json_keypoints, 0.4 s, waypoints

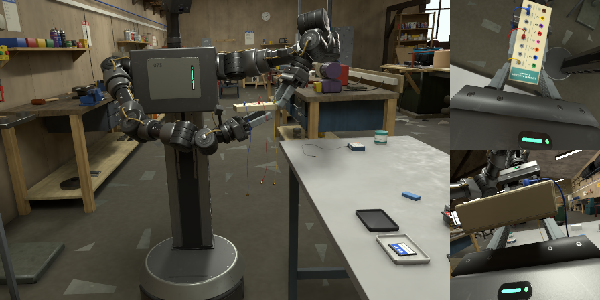R 496 337 210, -17 92 36, 98 18 0, 66. L 490 383 247, 10 -55 -83, -98 -18 0, 60. Camera 1648 224 420, -96 -2 -27, 0 100 -4
{"right": {"points": [516.8, 227.5, 167.1, 454.3, 329.6, 210.6, 538.6, 345.3, 210.4]}, "left": {"points": [478.0, 449.3, 346.3, 450.5, 375.8, 247.1, 529.0, 390.0, 247.0]}}

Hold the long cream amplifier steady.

{"right": {"points": [516.6, 228.5, 187.3, 455.3, 331.4, 230.8, 539.8, 346.1, 230.5]}, "left": {"points": [477.2, 449.6, 346.9, 457.1, 377.1, 247.9, 521.0, 388.6, 247.8]}}
